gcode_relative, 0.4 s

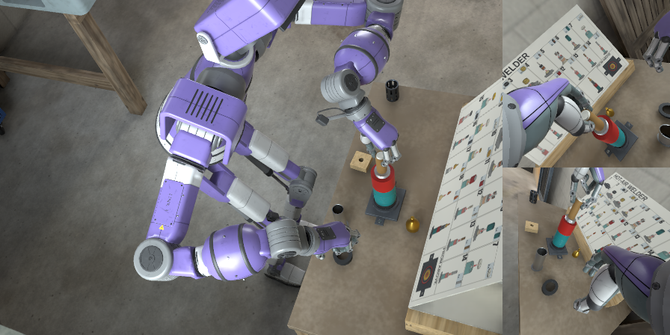R 382 -293 183, 1 0 -100, 71 71 0, 58, tips 15 10 124, 24 84 126, 6 83 125, -10 40 66. L 431 -53 240, 1 -1 -100, -94 34 -2, 18, tips 15 -30 125, 24 -62 125, 6 -63 125, -10 -43 55. Base. Camera 709 -817 1527, -38 42 -82, 91 35 -23

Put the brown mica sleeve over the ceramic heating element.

T1 G91 G1 X-3.5 Y10.5 Z3.9 A0.0 B0.0 C1.5 S58.5
T2 G91 G1 X-0.1 Y-0.1 Z-0.7 A0.0 B0.0 C0.0 S4.6
T2 M100 (thumb) -1.3 12.4 3.8
T2 M100 (index) 1.2 -7.1 2.1
T2 M100 (middle) 0.1 -4.5 1.5
